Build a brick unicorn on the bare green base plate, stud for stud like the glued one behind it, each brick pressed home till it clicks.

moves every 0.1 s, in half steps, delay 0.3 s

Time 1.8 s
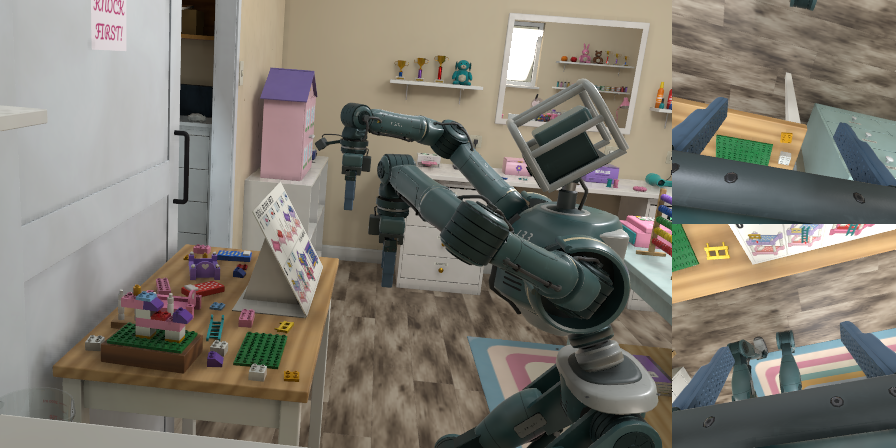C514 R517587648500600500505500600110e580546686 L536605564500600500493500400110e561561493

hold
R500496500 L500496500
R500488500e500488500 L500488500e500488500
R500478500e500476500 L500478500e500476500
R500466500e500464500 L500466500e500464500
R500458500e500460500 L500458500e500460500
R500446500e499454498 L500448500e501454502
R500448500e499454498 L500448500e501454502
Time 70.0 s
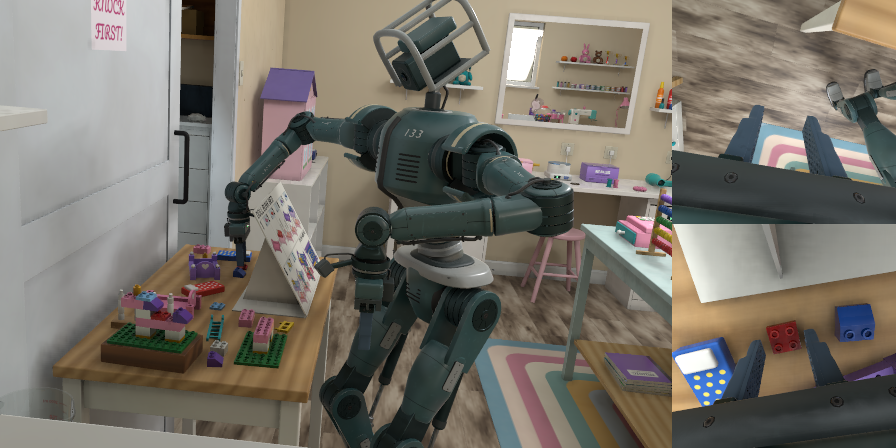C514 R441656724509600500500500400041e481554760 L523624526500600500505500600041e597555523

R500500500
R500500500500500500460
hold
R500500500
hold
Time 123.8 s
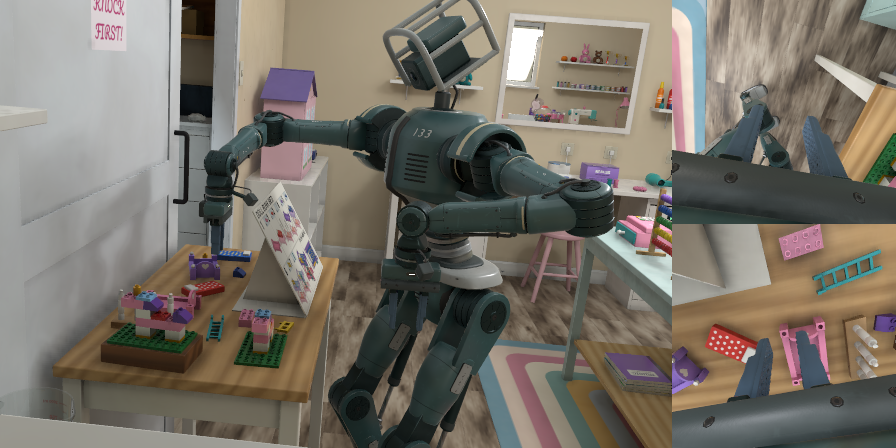C514 R436620638500600499495499400025e459550709 L545624547500600500400500507042e615554524

R454502622502502499500e527494571
R457500624e532494564
R463498626e534498563
R471500630e538500564
R479500630500502500500
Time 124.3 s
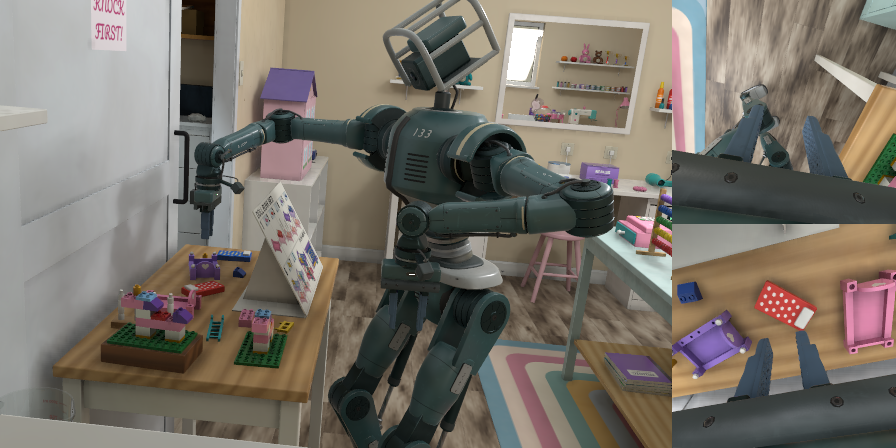C514 R424620670500600499495499400025e466550731 L545624547500600500400500507042e615554524

R485500630
R489510629
R490528625
R487554613
R482580596
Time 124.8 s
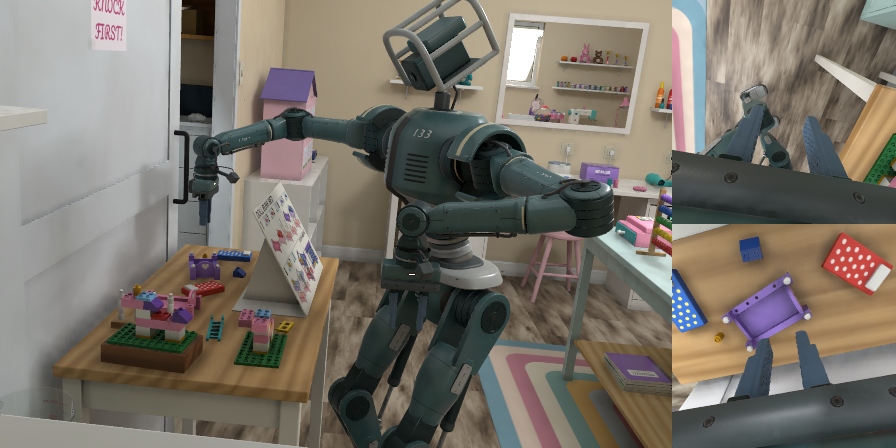C514 R416620703500600499494499400025e476550748 L545624547500600500400500507042e615554524

R482592573
R483588552
R487572537
R490552525
R493532514
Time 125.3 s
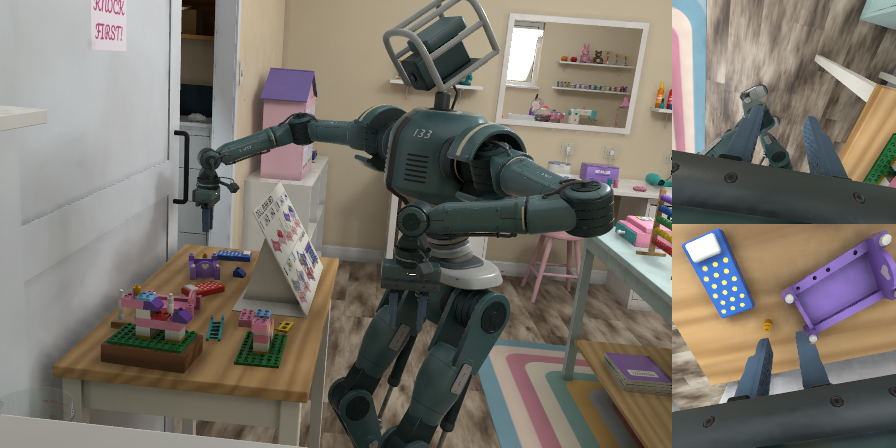C514 R412636731500600499493499400025e480554752 L545624547500600500400500507042e615554524

hold
hold
hold
hold
R500512500
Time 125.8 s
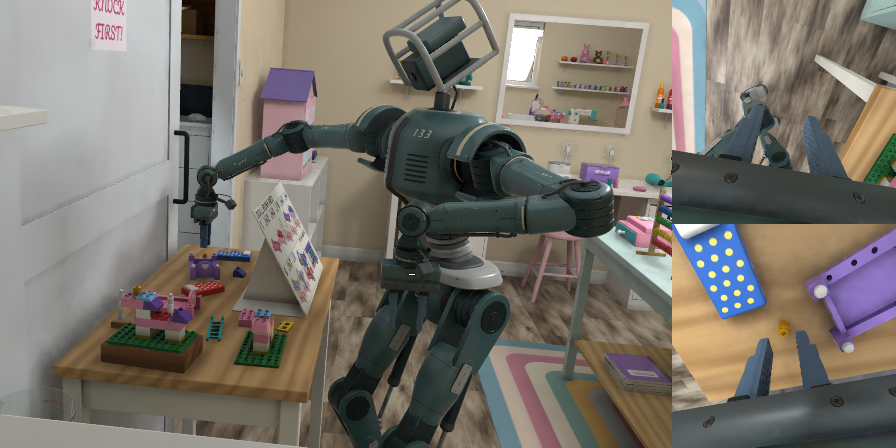C514 R410648737500600499493499400025e477559747 L545624547500600500400500507042e615554524

R500524500
R500532500
R500530500
R500526500500502500500
R499520498
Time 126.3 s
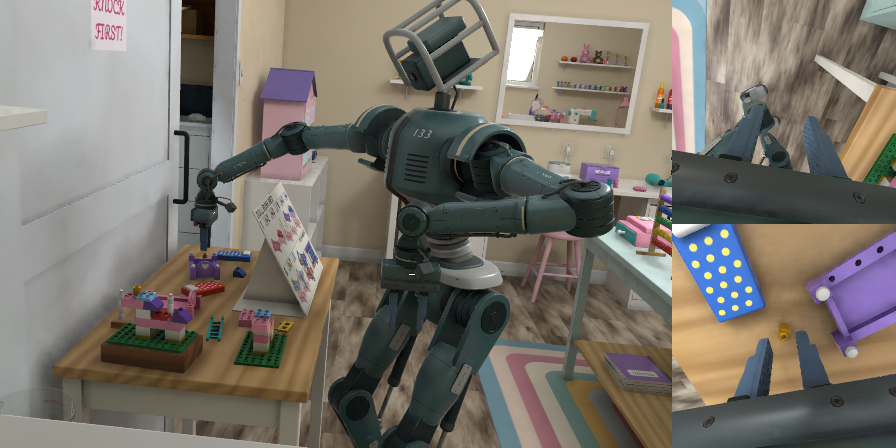C514 R410651736500600499493499400025e476560747 L545624547500600500400500507042e615554524

hold
hold
R500500500
R500500500502500499474
hold
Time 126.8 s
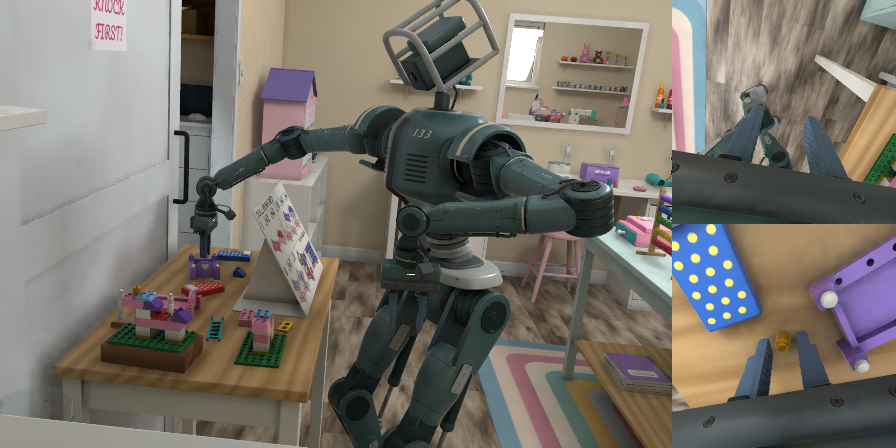C514 R410656736500600499493499400025e475563744 L545624547500600500400500507042e615554524

R500500500500500500500
hold
hold
hold
R501482498
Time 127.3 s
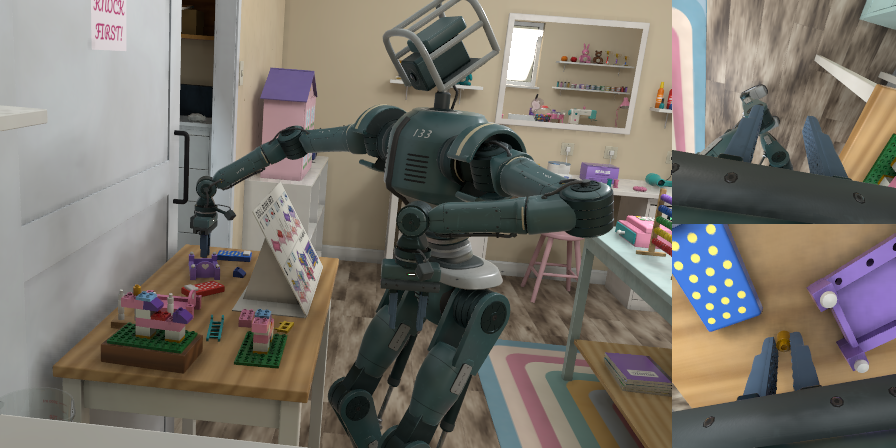C514 R410656736500600500493500400014e475563744 L545624547500600500400500507042e615554524

R502460493e509470516
R507434481
R512418468
R515402457
R518394445
R518392435
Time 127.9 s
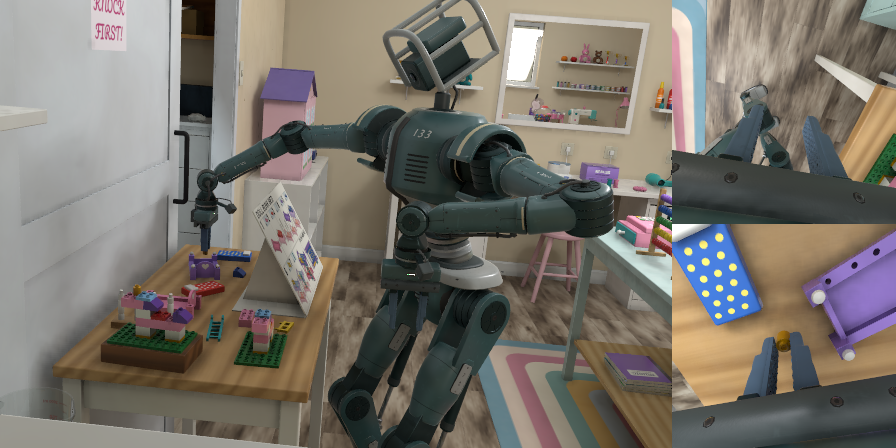C514 R411649735500600500493500400014e476558747 L545624547500600500400500507042e615555524

R515400426499498498500
R511418408
R506440391
R505466379e457486449
R505488372e453490442
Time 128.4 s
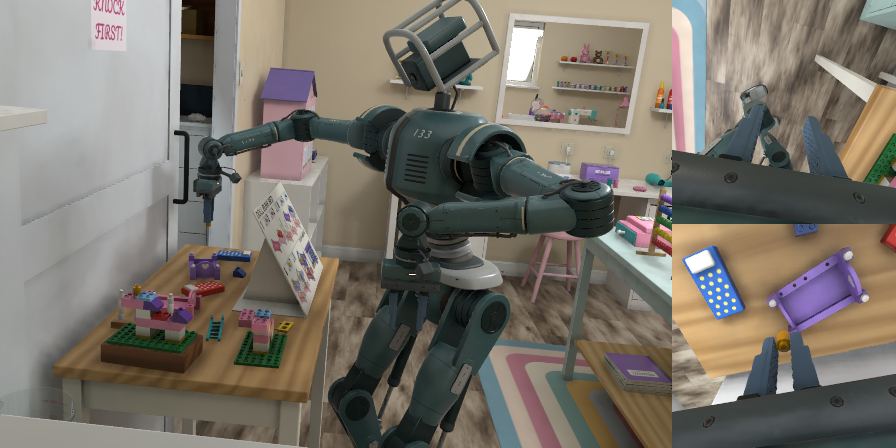C514 R415622720500600500493500400014e481551753 L545624547500600500400500507042e615554524

R511500371e454494436
R520502373e458498435
R528500374498498501500e464492437
R535500375e465498433
R539500376e468498428
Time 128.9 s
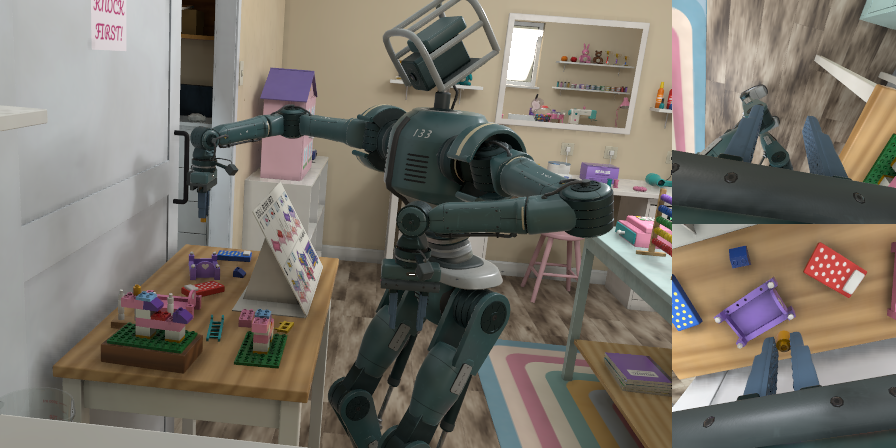C514 R417613689500600500494500400014e471548741 L545624547500600500400500507042e615554524

R544500378500498500500
R546500380
R551500381
R556500384
R561500388
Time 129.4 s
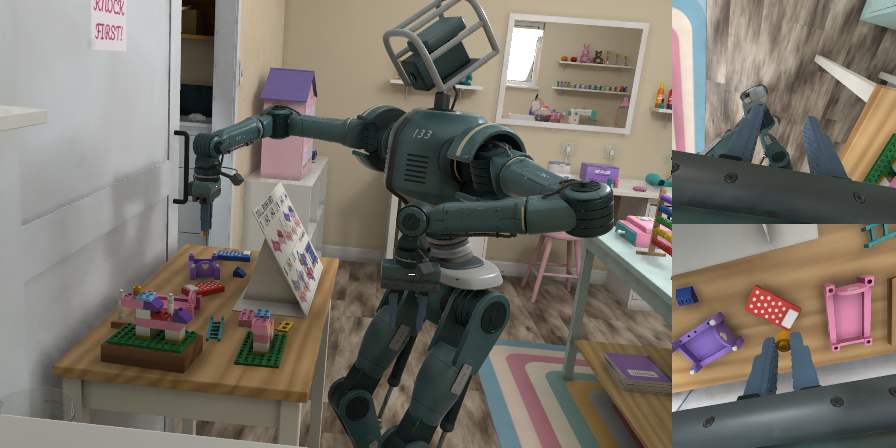C514 R427613656500600500495500400014e462547722 L545624547500600500400500507042e615555524

R568500393
R575502395498498501500e499494413
R576508397
R573516395
R567526393
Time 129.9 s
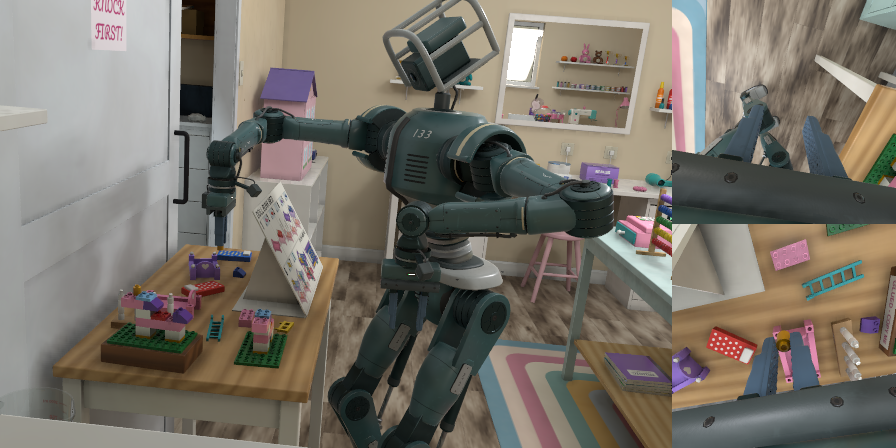C514 R442614627500600500495500400014e458548700 L545624547500600500400500507042e615555524

R560532391
R551538391
R546542392
R539540405500498500500
R531534421
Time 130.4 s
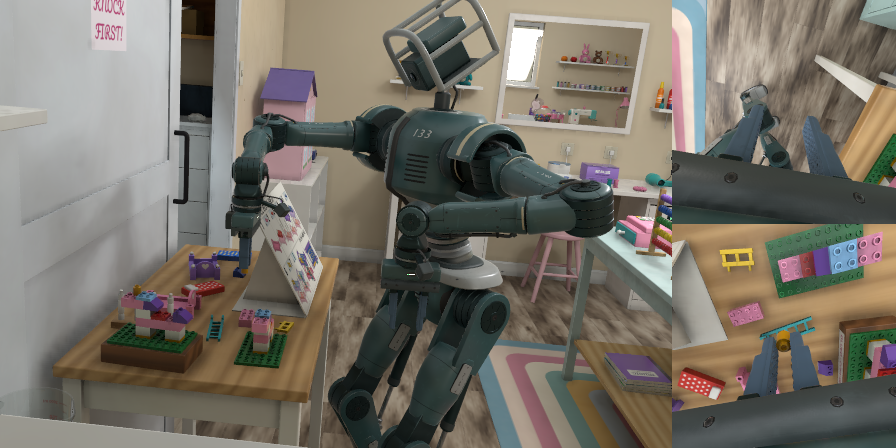C514 R461618599500600500496500400014e462550673 L545624547500600500400500507042e615554524

R520526443
R512518460
R505510480
hold
hold
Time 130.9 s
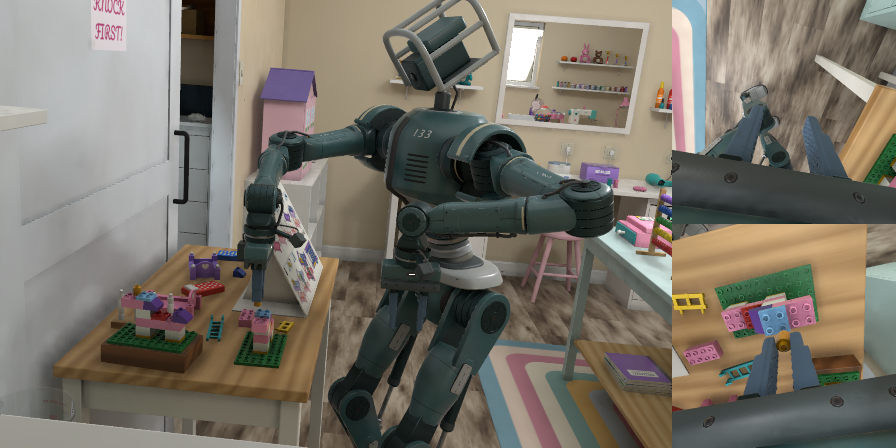C514 R471628576501600500497500400014e476558650 L545624547500600500400500507042e615554524

hold
R499508498
R499516498501500502500
R499520498
R498514501
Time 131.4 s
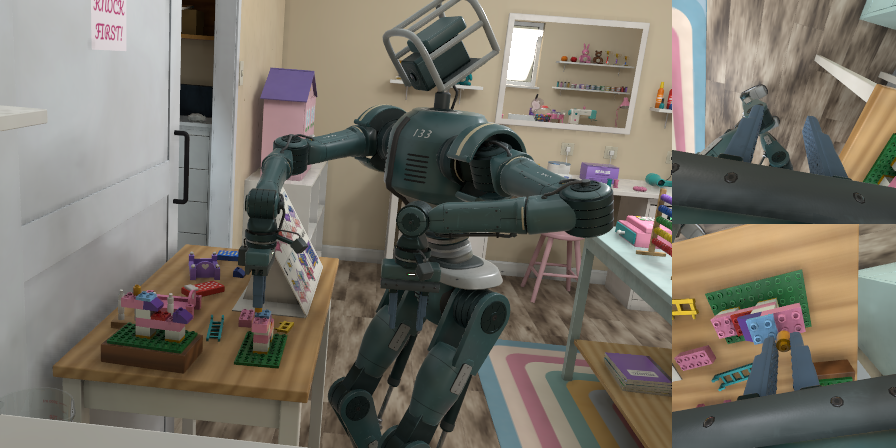C514 R471629573501600500497500400014e478559647 L545624547500600500400500507042e615554524

R499510502
R499506502
R500506500
R500506500
R500506500
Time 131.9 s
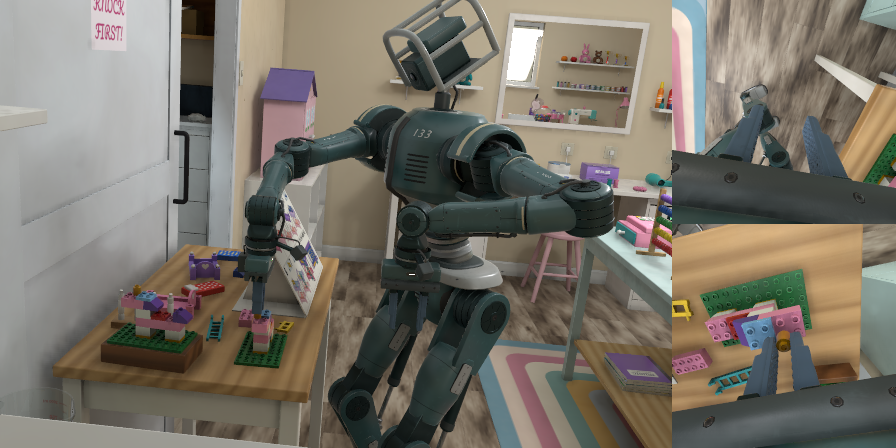C514 R471633573500600500497500400014e479561647 L545624547500600500400500507042e615554524

hold
hold
hold
R500506500
R500510500
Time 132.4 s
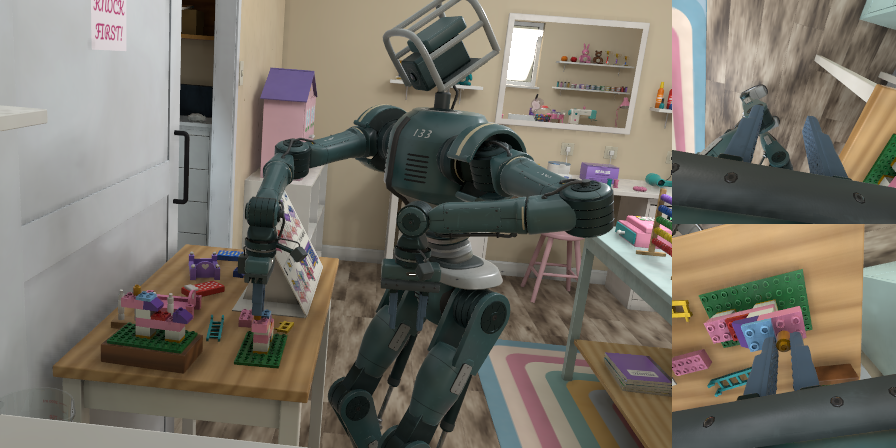C514 R471633573500600500497500400014e479561646 L545624547500600500400500507042e615554524

hold
hold
R500504500
R500500500
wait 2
R500498500500500500514
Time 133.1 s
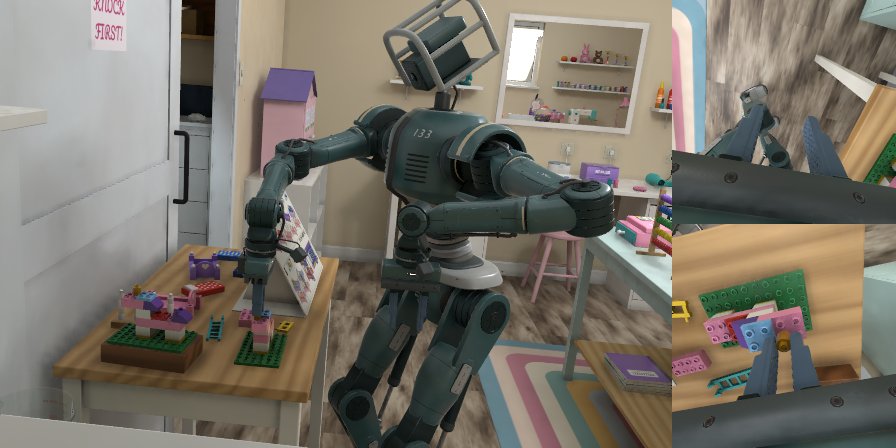C514 R471634573500600500497500400014e479562646 L545624547500600500400500507042e615554524

hold
hold
hold
R500490500 L498490499500510500500
R500470500 L495472495500526500500
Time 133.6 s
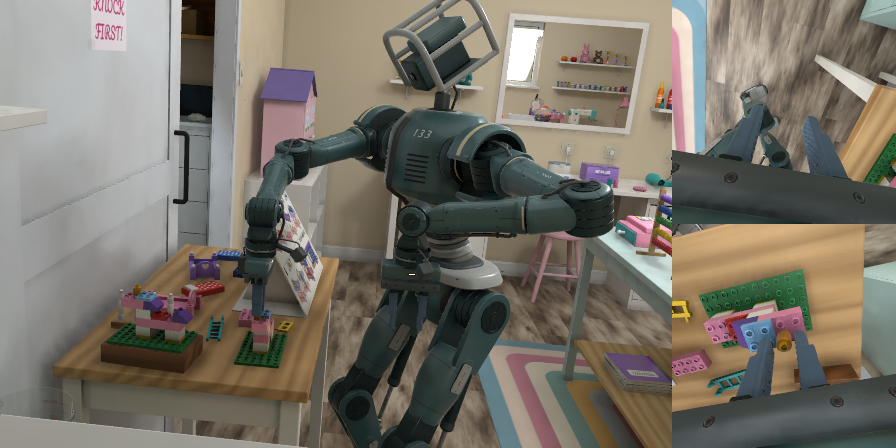C514 R471633573500600500497500400027e479561646 L545624547500600500400500507042e615554524

R499444502 L490454492500546500500
R499418504 L484444488502564499500
R497396505 L479444483502576499500
R498380507 L474450480502580499500
R498372509499500498540 L471458477500580500500
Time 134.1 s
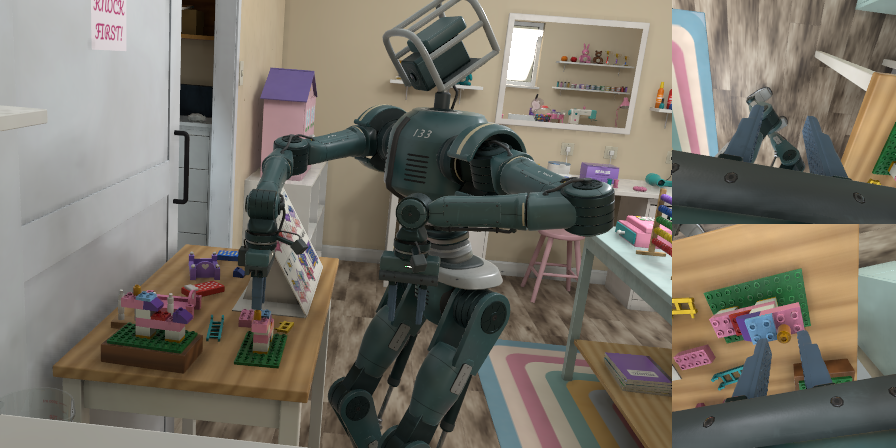C514 R471627573500600500497500400028e478558647 L544619546500600500403500524042e615554524

R499368511499500498540 L466466474500582500500
R495370520502500499540 L463476471502582499500
R490376534502500499540 L463484469502582499500
R485400560500500500540 L461490469501582502500
R477436591500500500540 L459496470501582502500e469500494
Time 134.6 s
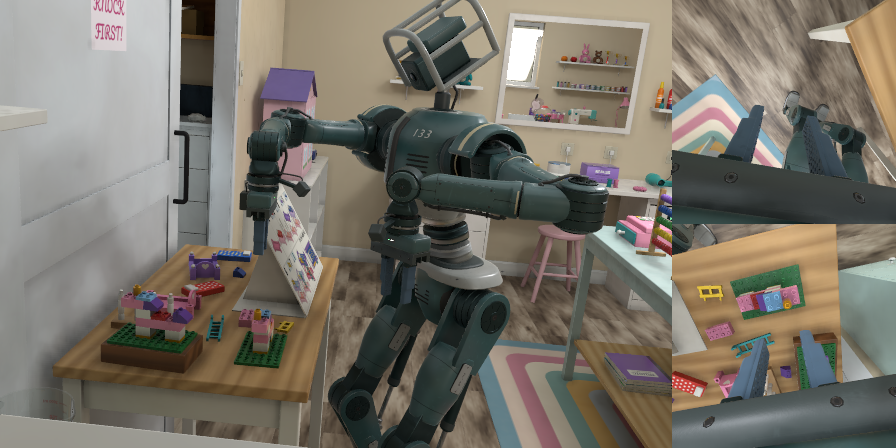C514 R470596576500600499497499400038e474542651 L537607541500600500442500581042e610553522

R472474605501500498540 L458500468500582500500e461498494
R475504600501500498536 L458502466500582500500
R482522579 L457506464500582500500
R488524555 L455508462500582500500
R494520531 L452512461500580500500
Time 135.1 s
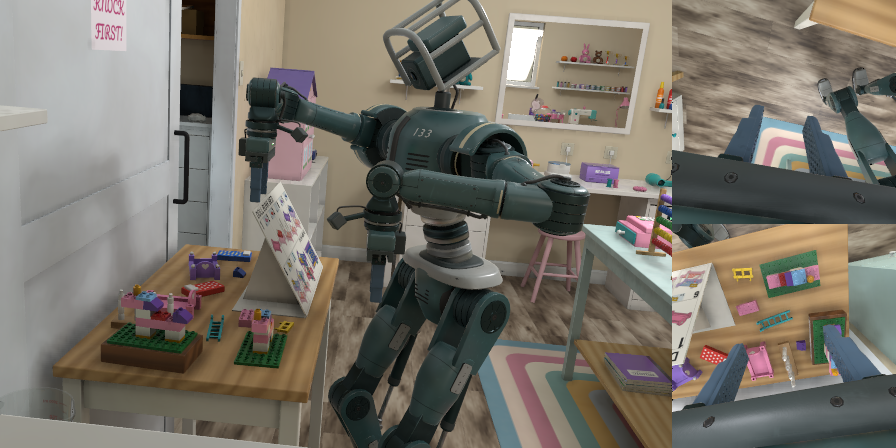C514 R466574593500600500497500400083e467530668 L526604532500600500512500599042e601554521

R497510511 L450518460501578502500
R499504502 L455520462501564502500
L465520470500540500500
L478514481500518500500
hold
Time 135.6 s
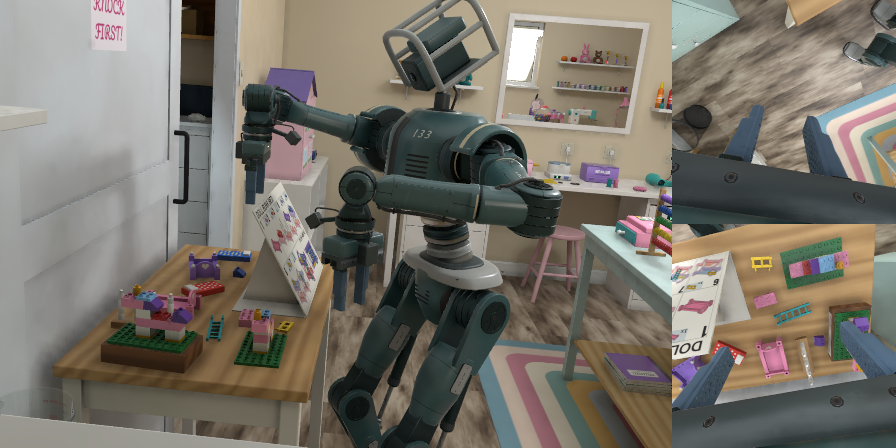C514 R463579606500600500497500400110e462532681 L514607523500600501575500567042e589556520

hold
L500500500
hold
B500500497
B500500489
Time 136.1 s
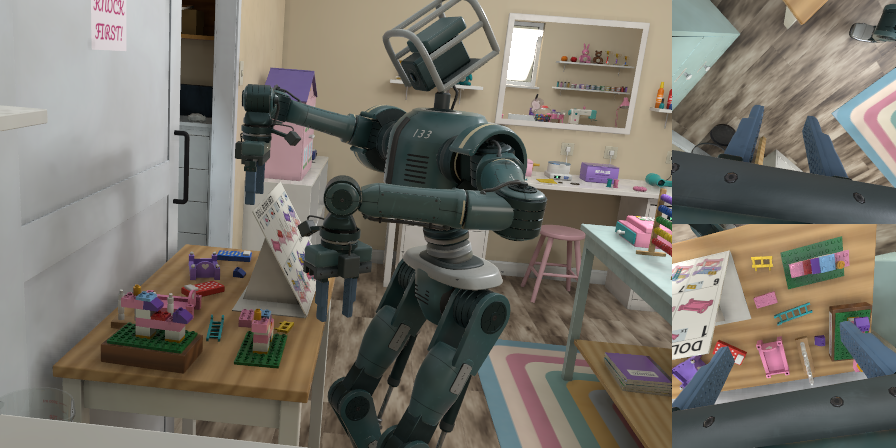C514 R463579606500600500497500400110e462532681 L509610518500600501586499551042e584557520

L500498500500502500500 B500501476
B500502463
B501503451
R500500500 B501503441
B501503432
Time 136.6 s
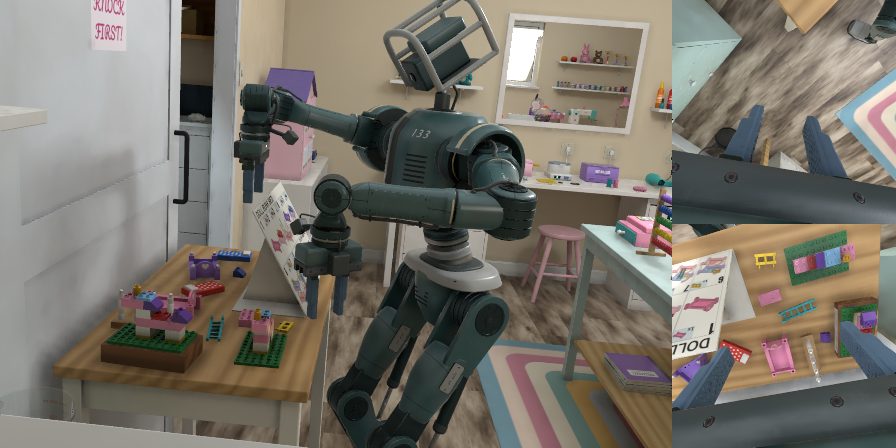C514 R461579611500600500492500400110e463532685 L503610521500600501588500547042e580557520

B501504426
L501500502 B501504423
B501504421
B501504421
B501504424
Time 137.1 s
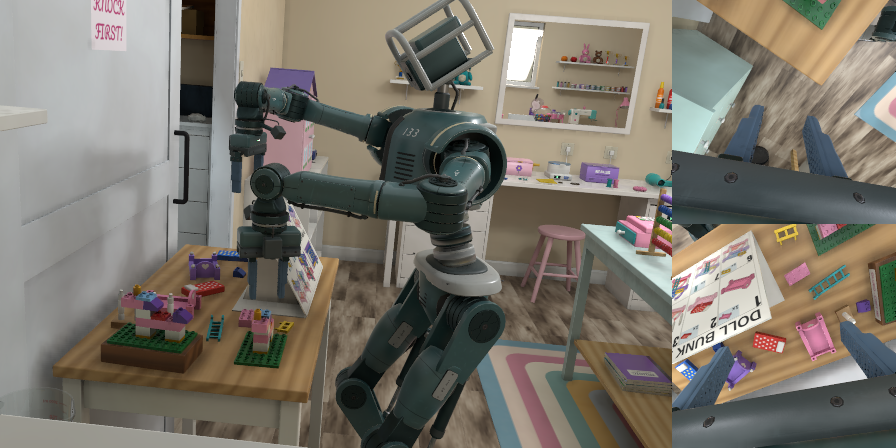C514 R454579637500600500469500405110e473532706 L474610540500600501597500525042e551557520

B500503429
B500503436
B501503445
B501503456
B500502468
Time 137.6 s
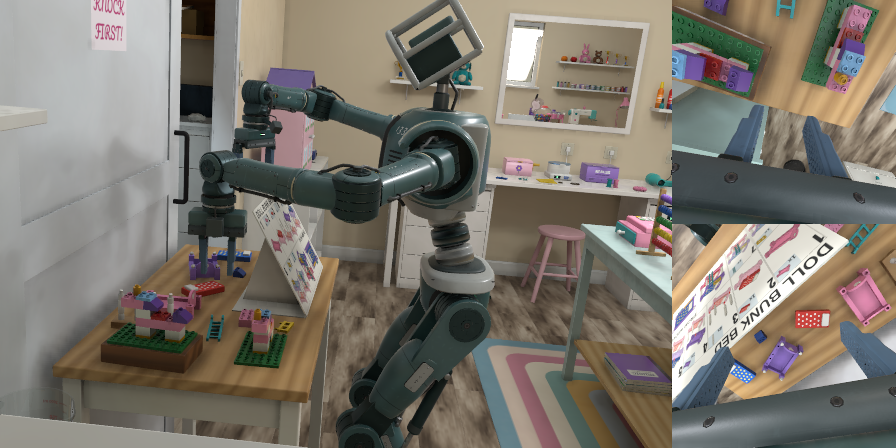C514 R455579668500600500445500417110e492532730 L447610569501600500600499498042e515557530

B500501481
hold
hold
hold
hold
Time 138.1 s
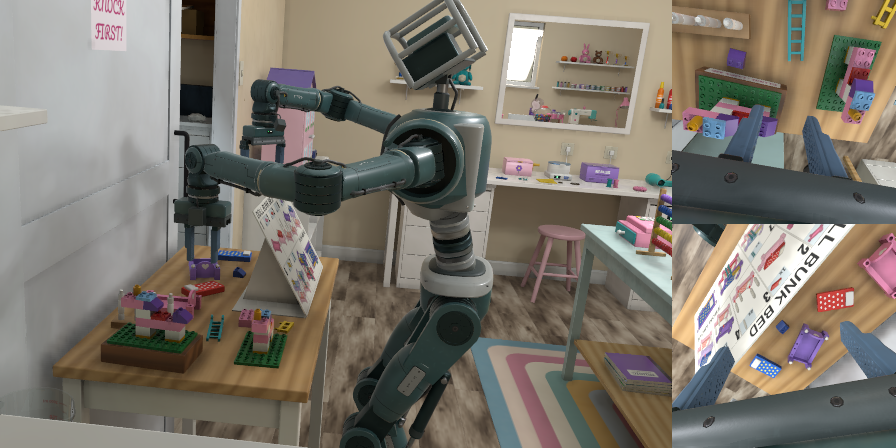C514 R458579682500600500434500424110e504532740 L438610585500600500599500485042e498557539

hold
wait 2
L490488503
L476476504
L451474511
L433488514
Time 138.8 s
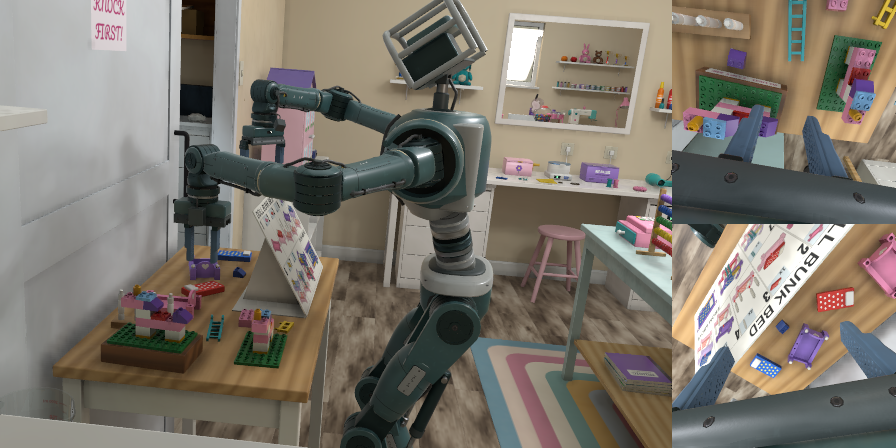C514 R458579682500600500435500424110e504532740 L438610584500600500599500485042e498557539

L426524516
L431562512
L446596508499502502500
L462610506
L476616502
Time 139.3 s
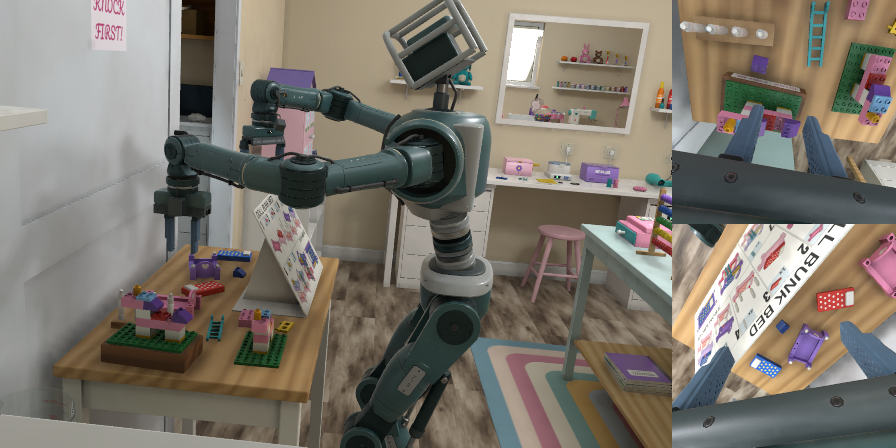C514 R458579682500600500435500424110e504532740 L425607587501600501599499485042e489557548

L484612502
L488598501
L490580501
L492558502501502502500
L496540501
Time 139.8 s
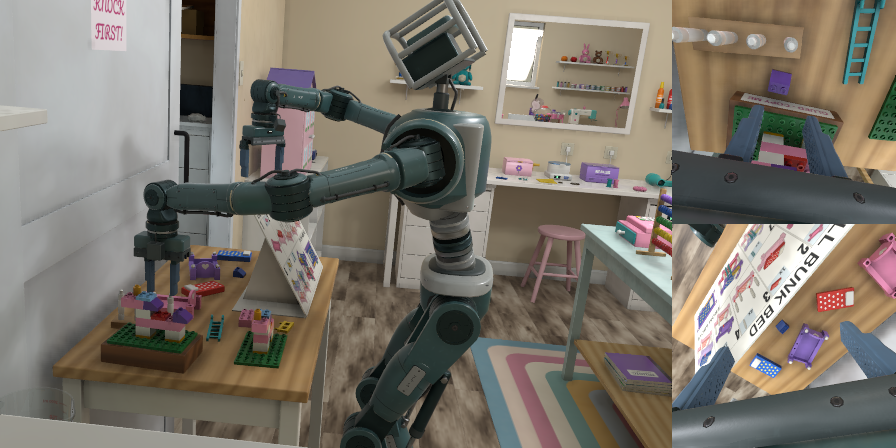C514 R458579682500600500435500424110e504532740 L415634589500600500599500485042e484567560

L498520501
hold
hold
hold
L500514500
